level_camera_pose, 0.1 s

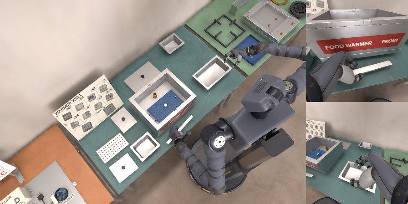R 434 1455 873, -40 82 -41, -71 0 71, 43, tips 15 18 124, 24 76 126, 6 75 125, -10 40 66, -22 39 60. L 101 1706 498, 38 82 44, 76 0 -65, 7, tips 15 -30 124, 16 -60 125, 6 -44 68, -10 -40 60, -21 -40 54. Base. Camera 1737, -5 92 38, 100 5 0
R608864468460582459429500571043t500500500i500500500m500500500r500500500l500500500 L525926375538582544576500435007t500500500i500500500m500500500r500500500l500500500 B500500500

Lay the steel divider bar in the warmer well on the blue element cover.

R609864468460582459429500571043 L523915371538582544575500434000t501493498i500505499m500500497r500499498l500500499
